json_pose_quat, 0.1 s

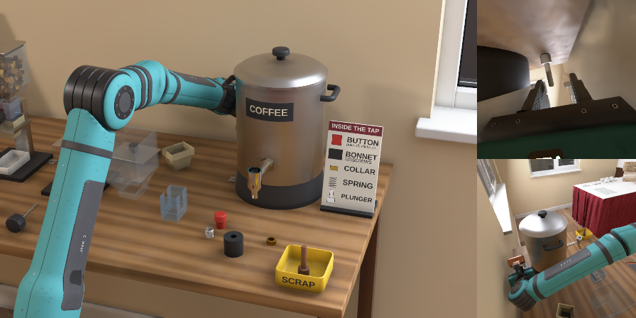R 787 -499 865, -20 -89 -41, 98 -22 0, 50. Base. Camera -1035 -530 1731, 89 9 -46, 9 -100 -2
{"arm": {"position": [0.787, -0.499, 0.865], "rotation": [0.341, 0.655, 0.525, -0.424], "gripper": 0.050}, "base": [0.000, 0.000, 0.000]}

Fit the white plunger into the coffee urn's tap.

{"arm": {"position": [0.782, -0.514, 0.863], "rotation": [0.335, 0.662, 0.512, -0.433]}}
